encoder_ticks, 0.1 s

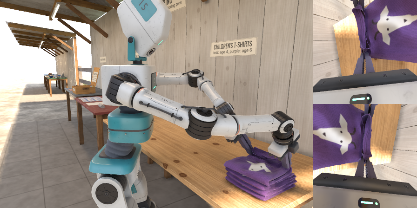R joints 70 23 -68 49 -92 56 -110, 708 -126 108, 38 47 -80, 68 44 58, 7. L joints 95 -4 -119 71 -114 72 33, 608 8 107, 56 23 -80, -62 -53 -58, 6. Torso joints 379. Base. Camera 250 -997 506, -9 98 -18, 100 9 0
2848,2312,1271,2608,996,2688,797,7,3125,1999,697,2861,746,2864,2427,6,379,0,0,2048

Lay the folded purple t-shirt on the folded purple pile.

2831,2312,1277,2607,998,2659,786,4,3114,1992,682,2857,723,2861,2445,4,379,0,0,2048
